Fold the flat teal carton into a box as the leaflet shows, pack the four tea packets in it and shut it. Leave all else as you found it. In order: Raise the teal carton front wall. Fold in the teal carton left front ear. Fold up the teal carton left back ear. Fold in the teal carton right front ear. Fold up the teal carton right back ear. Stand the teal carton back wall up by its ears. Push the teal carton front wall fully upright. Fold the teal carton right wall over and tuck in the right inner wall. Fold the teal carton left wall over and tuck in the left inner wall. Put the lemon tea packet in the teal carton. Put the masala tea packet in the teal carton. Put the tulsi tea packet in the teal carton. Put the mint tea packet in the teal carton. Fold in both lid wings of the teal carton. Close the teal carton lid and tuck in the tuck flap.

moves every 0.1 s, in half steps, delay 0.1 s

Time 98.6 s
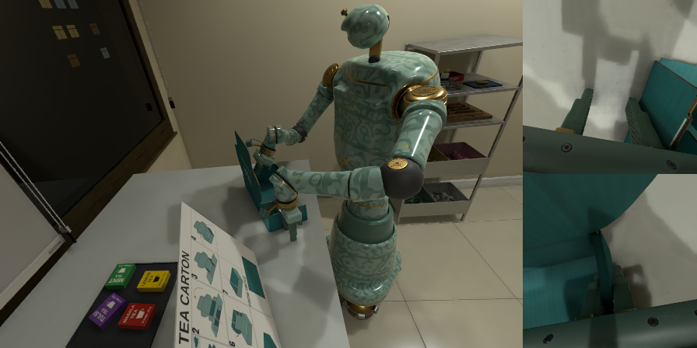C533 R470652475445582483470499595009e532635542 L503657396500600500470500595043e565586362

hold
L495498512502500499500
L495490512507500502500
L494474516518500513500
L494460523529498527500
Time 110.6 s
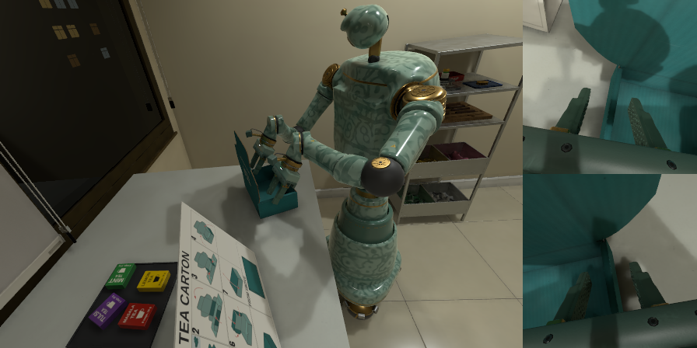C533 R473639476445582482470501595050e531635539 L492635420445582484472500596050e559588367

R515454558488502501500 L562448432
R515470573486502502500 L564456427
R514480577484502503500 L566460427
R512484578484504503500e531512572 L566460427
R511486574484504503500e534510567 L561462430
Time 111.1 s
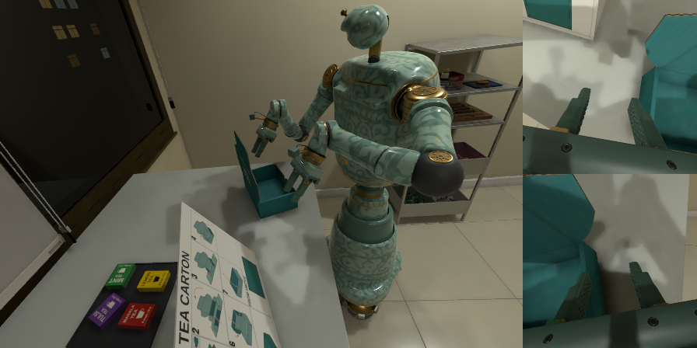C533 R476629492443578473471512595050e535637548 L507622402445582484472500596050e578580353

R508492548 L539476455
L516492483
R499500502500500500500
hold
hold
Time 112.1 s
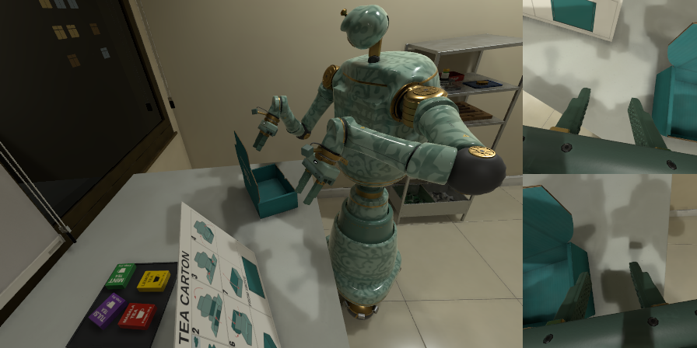C533 R478628500442575469472517594050e539639558 L514618394445582483471500596050e592576348

L486492489512488511500
L480488483515484516500
L474486476521480521500
L470480469524476526500
L465472460526472532500
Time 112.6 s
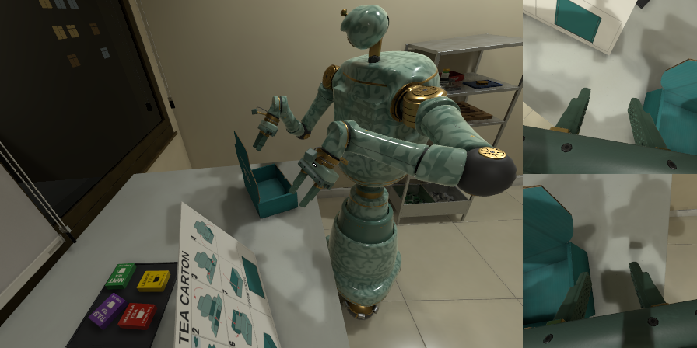C533 R478628500442575469472517594050e539639558 L509615390436576487459482590050e596577348

L463466452530472537500
L465456444531474541500
L468448434530474545500
L473438429528478548500
L480430425527482550500
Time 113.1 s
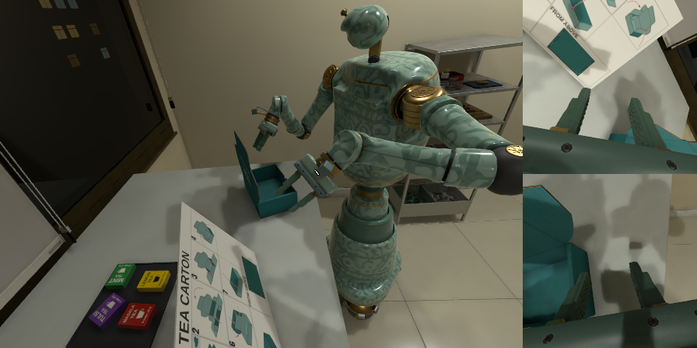C533 R478628500442575469472517594050e539639558 L499604375416553487453444568050e607577347

L491424426523490550500
L502420429520496546500
L515418435515504544500
L526420447511512536500
Re501500502 L536430460506520527500e558462514
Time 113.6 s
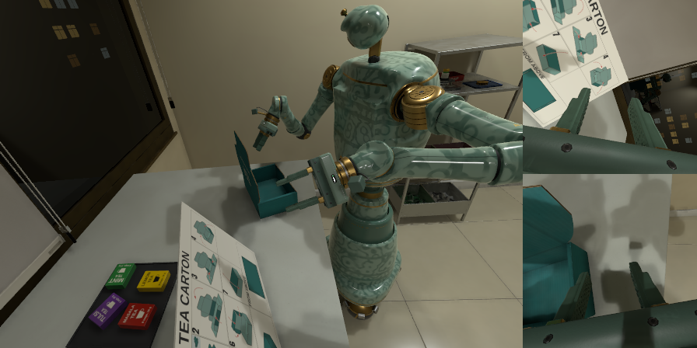C533 R478628500442575469472517594050e539639558 L499586358403521489476419554050e623573347

L543442475503526518500e555452517
L549460490499530504500e547446520
L557474496497532490500e544446523
L565494500496534478500e538444524
L571512500496530464500e531440527
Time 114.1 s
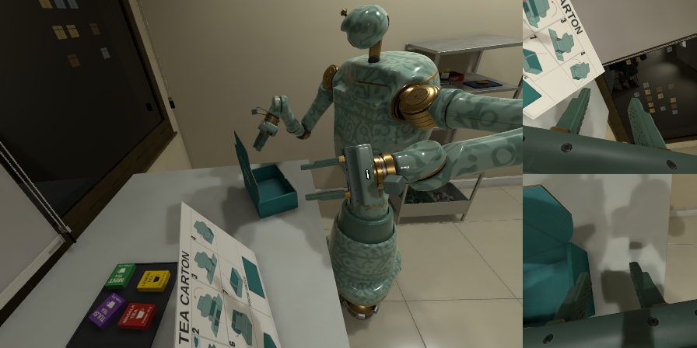C533 R478628500442575469472517594050e539639558 L512573352402514515497417555050e637560352

L579524498497526453500e525438528
L586534494496518443500e517436529
L592536486498510436500e511436530
L598532478497502432500e503436530
L600524471496494430500e498440530
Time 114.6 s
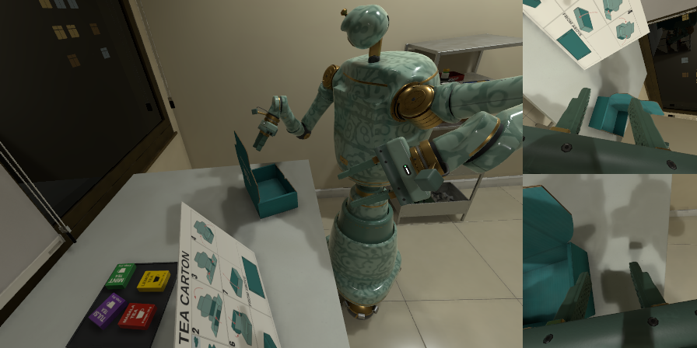C533 R478628500442575469472517594050e539639558 L534581349423557529468426560050e643544360

L599514467496486430500e494442529
L597502468496478435500e489446528
L591492469495474439500e485448527
L583482472492472444500e483454526
L574478476492470450500e481460522
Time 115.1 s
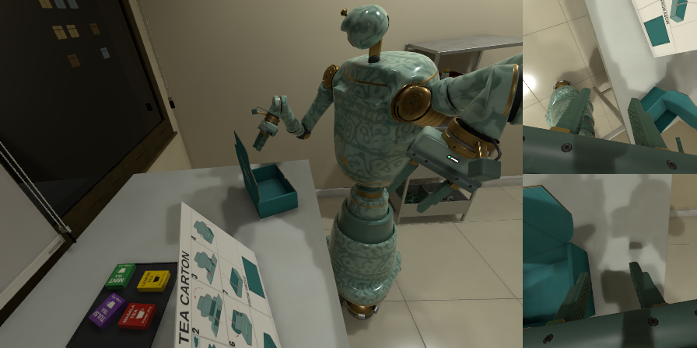C533 R478628500442575469472517594050e539639558 L559582340464592515423461552050e642529367

L563474482492470457500e483464520
L552472485492474465500e482470518
L543474490492478471500e485476515
L531478493494480479500e489482512
L522482496496486485500e490486509
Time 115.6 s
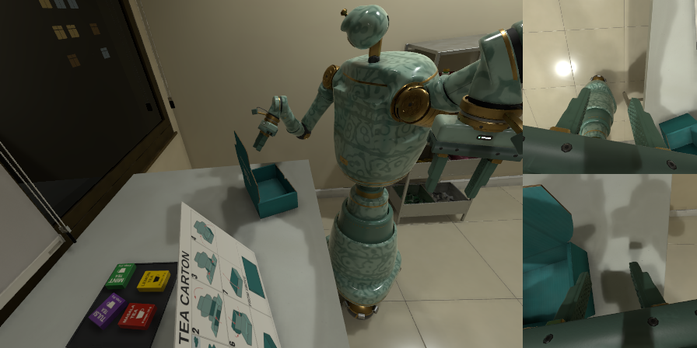C533 R478628500442575469472517594050e539639558 L573576336494600502405494532050e638521373

L514490498497492490500e493492504
L508494498498496494500
L502498499
hold
hold
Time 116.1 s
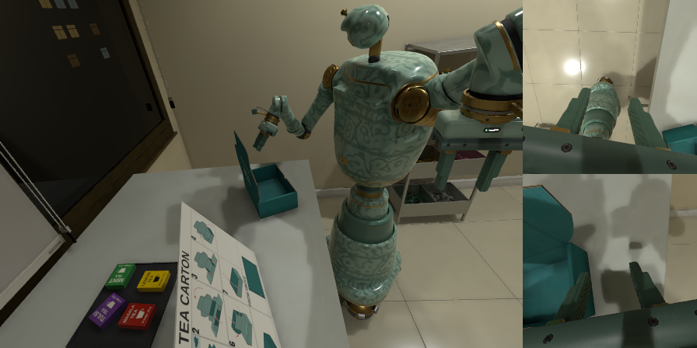C533 R478628500442575469472517594050e540638558 L575574335500600500403500526050e636519374

hold
B500501499
B499503495
B497505490
L502500499 B495508486
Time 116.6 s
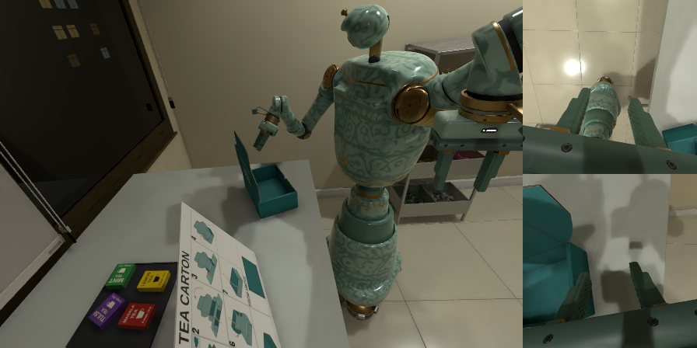C533 R478628501442575470473517595050e540638558 L574574335500600500404500527050e636519373

B494511482
B493514477
B492516472
B491518468
B490521464
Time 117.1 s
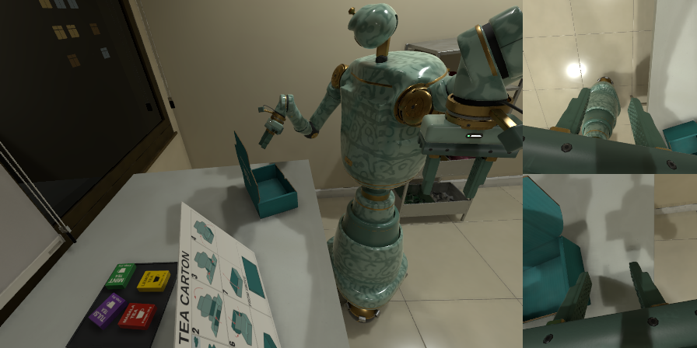C533 R485628506439575474480517597050e550638558 L567574332500600500406500535050e632519367

B489524460
B488526456
B487528453
B486530450
B485532446
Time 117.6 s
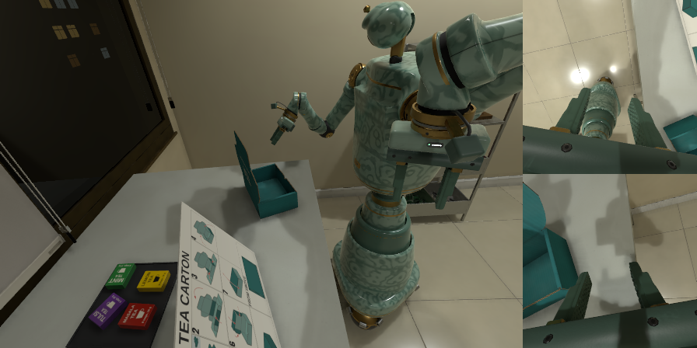C533 R498628513436575484496517598050e570638554 L553574329500600500413500549050e623519353

B484534442
B484536439
B483538437
B483539434
B482541432
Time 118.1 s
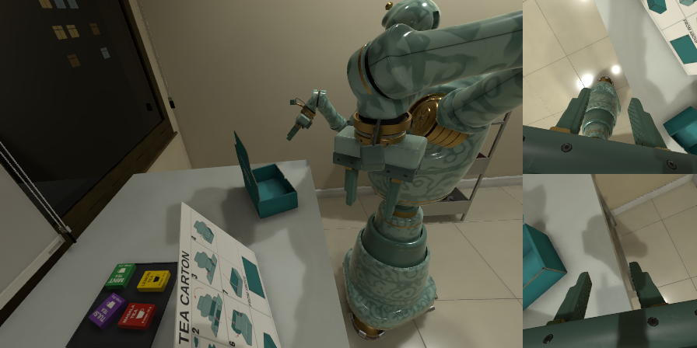C533 R519628520434575498517517597050e597638545 L532574328500600500426500567050e606519337

B481542430
B481543428
B481544426
B481545426
B480545424
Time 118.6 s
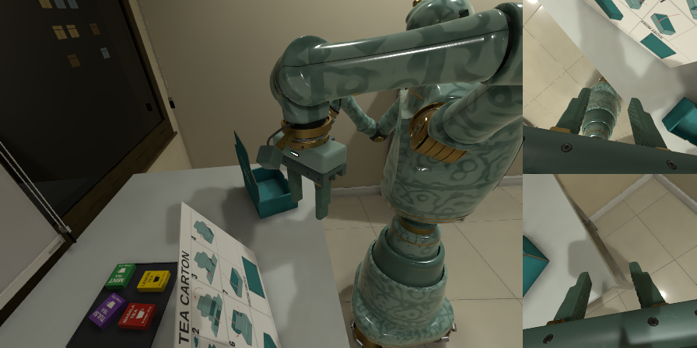C533 R545628521436575515542517589050e626638526 L508574333500600500445500584050e582519323

B480545424
B480545424
B480546424
B480546423
B480546423
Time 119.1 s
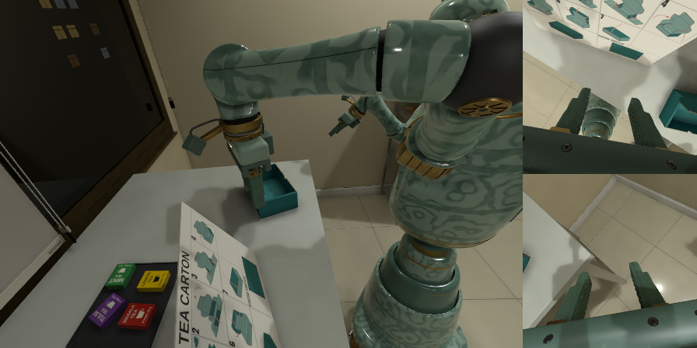C533 R571628516443575532565517574050e651638498 L484574345500600500471500596050e553519315

B480545425
B480544426
B481543427
B481543428
B482542430
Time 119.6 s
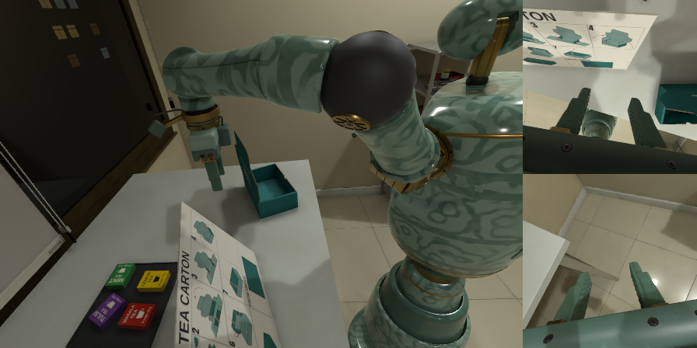C533 R595628503454575547582517554050e667638464 L465574362500600500497500600050e523519315

B482540432
B483539435
B483537438
B484536440
B484534443
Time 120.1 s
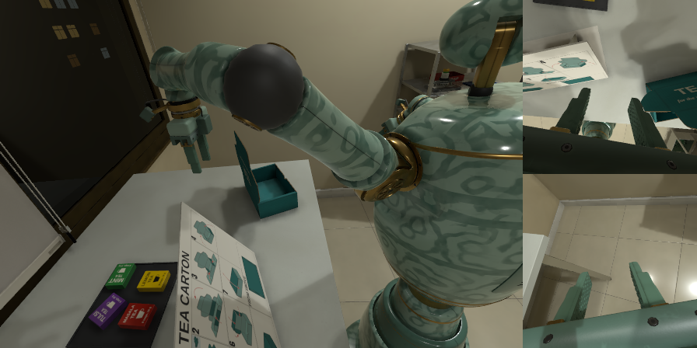C533 R613628488466575556593517533050e673638432 L452574382500600500521500598050e497519322

B485532446
B486529450
B487528453
B488525457
B489523461
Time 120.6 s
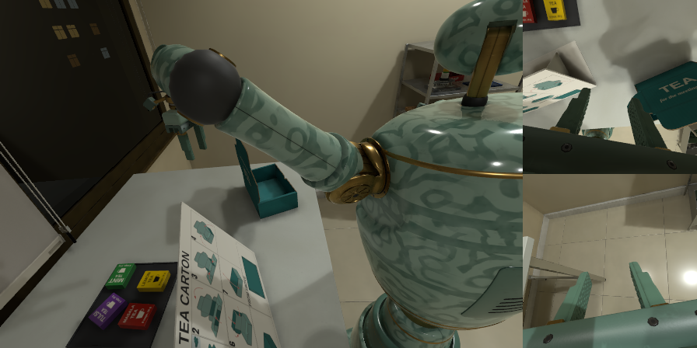C533 R623628474476575561597517517050e672638406 L447574397500600500538500593050e478519332

B490521465
B491518469
B493515473
B494513478
B495511482
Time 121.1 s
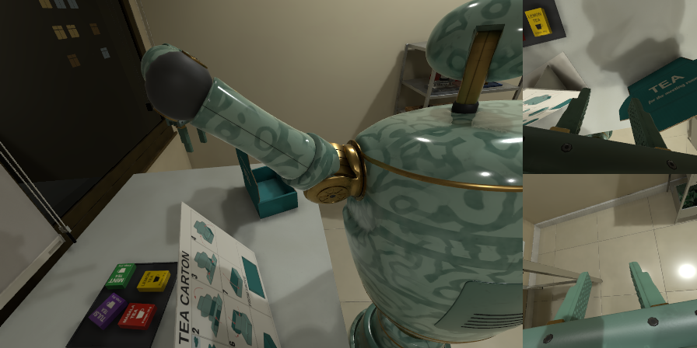C533 R629628462485575564598517504050e669638389 L444574409500600500550500587050e467519340

B496508487
B497505491
hold
hold
hold
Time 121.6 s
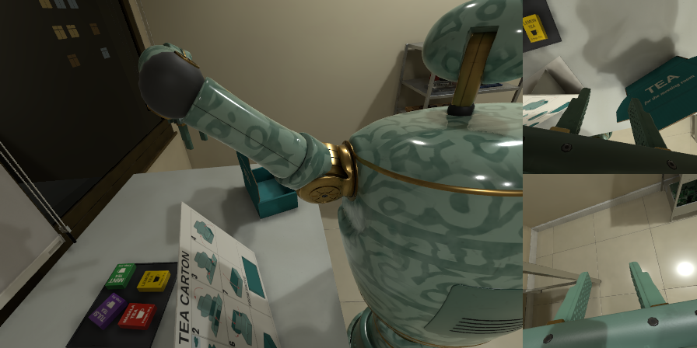C533 R630628459487575565599517500050e668638383 L444574413500600500553500585050e464519343

hold
hold
L464520471500494500527e481528476
L431540441500488500500e473542458
L416554425500484500500
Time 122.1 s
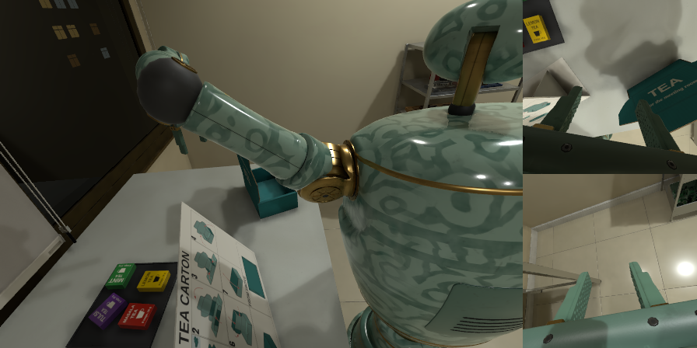C533 R630628460487575564598517500050e668638384 L439576409500600500550500587077e463520342

L418556424500484500500
L424560424500484500500
L430564423500484500500
L432568422499482502500
L435572421499482502500
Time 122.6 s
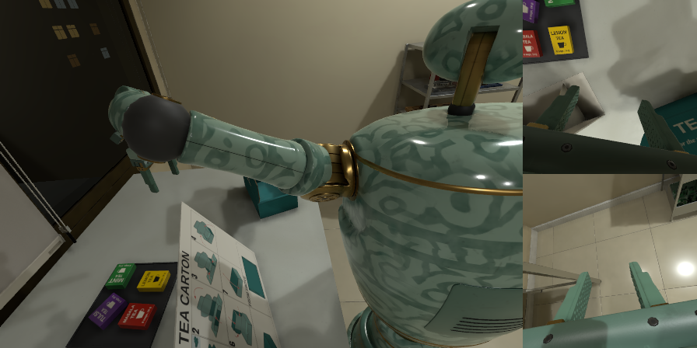C533 R630628459487575564599517500050e668638384 L419592390501600500537499593077e459530330

L442578423498482501500
L447582424500480500500
L452586427501480502500
L457592429499480502500
L464598433499478502500
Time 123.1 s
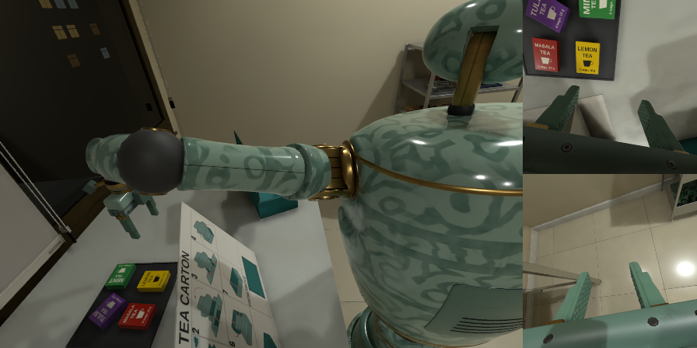C533 R630628459487575564599517500050e668638384 L405614371501600500521499598077e456539324

L470602440501478502500
L478608452500486500500
L486606465
L493570481499498502500
hold
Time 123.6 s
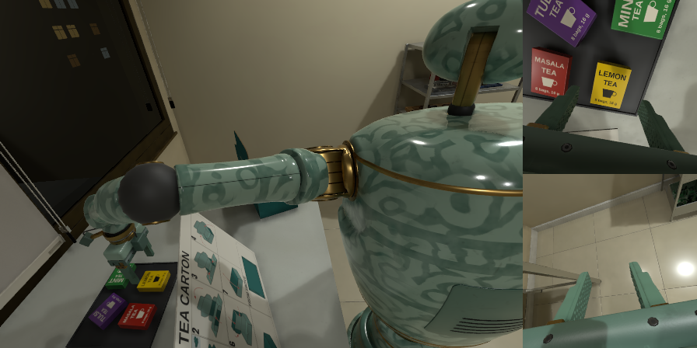C533 R630628459487575564599517500050e668638384 L398641359501600500509500600077e452551323

hold
hold
hold
hold
L505516503500500500492
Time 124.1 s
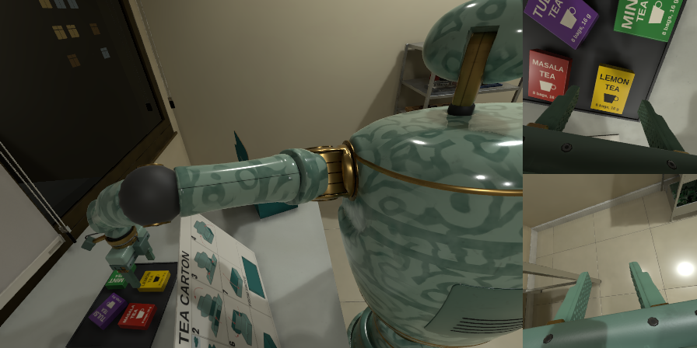C533 R630628459487575564599517500050e668638384 L398642359500600500509500600077e451552323

L509532504
L509542504
L507542502
L502540501e493524504
L500538500e493526504
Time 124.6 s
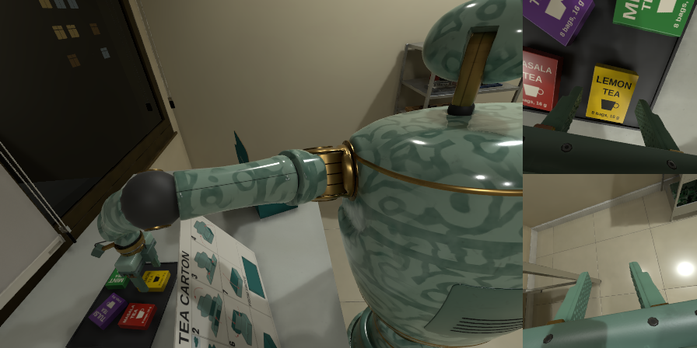C533 R630628459487575564599517500050e668638384 L400651360500600500509500600069e450555324

L499524498
hold
hold
L502498499
L502500499500500500497
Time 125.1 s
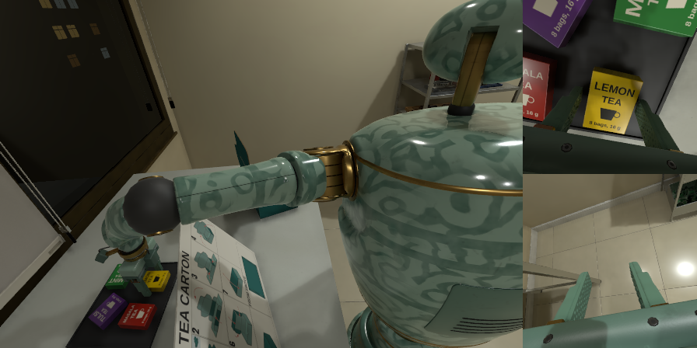C533 R630628459487575564599517500050e668638384 L400655360500600500509500600069e449559325

L500500500
L500498500500500500497
hold
L500500500500500500497
L500500500
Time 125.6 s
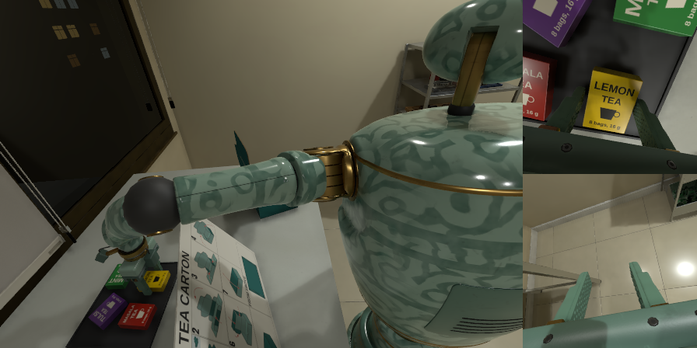C533 R630628459487575564599517500050e668638384 L400655360500600500509500600060e449559325

L500500500500500500497
hold
L501498498500500500497
hold
L500500500500500500497
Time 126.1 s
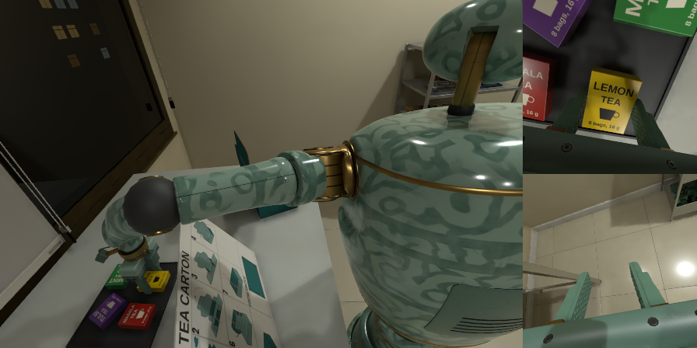C533 R630628459487575564599517500050e668638384 L400655359500600500509500600055e449559325

hold
L500492500
L501450502
L503406503
L509384518
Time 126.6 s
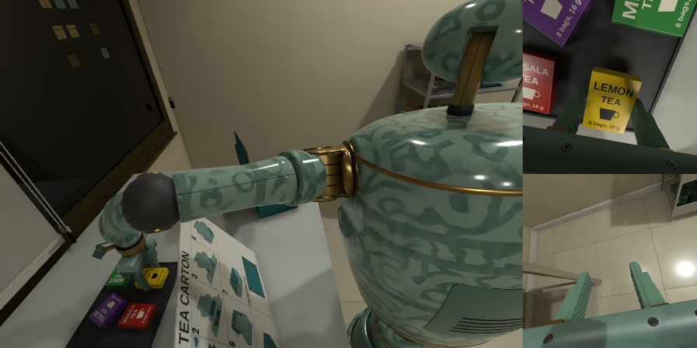C533 R630628459487575564599517500050e668639384 L400648360500600500509500600054e450557324

L518386534e521448492
L528396554e516454499
L538406566e513458509
L546414574499506498500
L554420578501512498500
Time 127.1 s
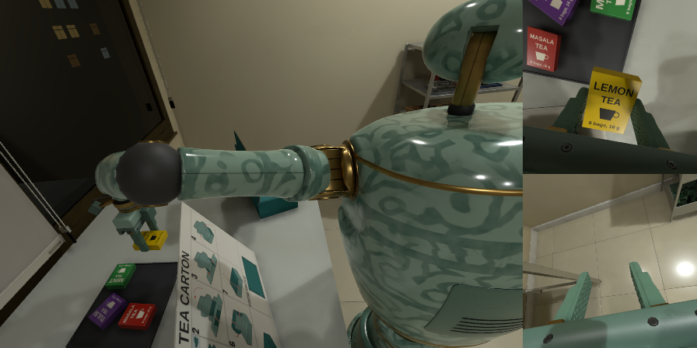C533 R630628459487575564599517500050e668638383 L405624370499600500509500600054e455543323

L559426581501518498500
L563430580500522500500
L567434579500528500500
L571438579501532498500
L575442578501534498500e496486530
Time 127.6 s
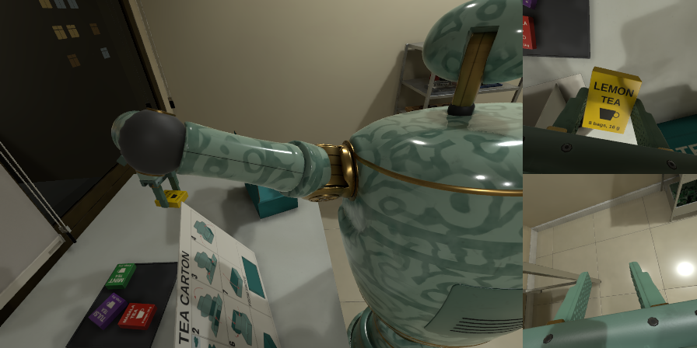C533 R630628459487575564599517500050e668638384 L423603392499600500528501596054e457534329

L577444578502536499500e495488535
L579444577502538499500e496486543
L581448577499540498500
L585452577499540498500
L587454577501540498500
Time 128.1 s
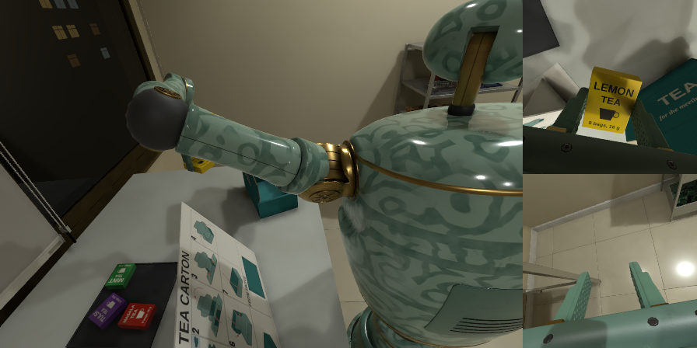C533 R630628459487575564599517500050e668638384 L443589412499600499558501581054e456529339

L588458574501540498500
L590462574501540498500
L591470576502538499500
L594478579502538499500
L594492579501536498500
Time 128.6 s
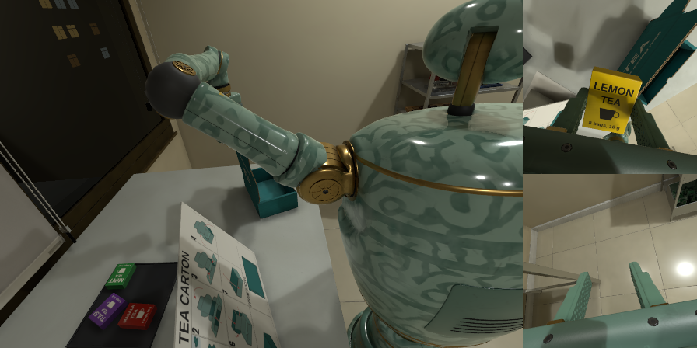C533 R630628459487575564599517500050e668638384 L466579431499600499583501556054e459523357

L590508580501532498500
L579536577501528498500
L567562572501526498500
L548586563503520497500
L528602554504512499500
